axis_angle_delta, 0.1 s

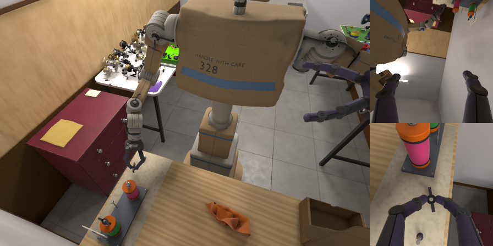R 359 -339 46, 55 9 -83, 16 -99 0, 13, tips 0 -15 145, 0 15 146. L 303 208 622, 1 -98 -21, 98 6 -21, 126, tips 0 75 146, 0 -74 147. Base. Camera 699 65 886, -62 -23 -75, -33 94 -2

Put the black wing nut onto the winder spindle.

right position: 1.6 0.9 4.4; rotation: -0.02 0.03 -1.00 2.0; gripper: 0.0; thumb: 0.0 2.0 -0.9; index: 0.0 -2.9 -1.6
left position: 0.0 0.0 0.0; rotation: 0.96 -0.25 0.10 0.1
base: 0.0 0.0 0.0
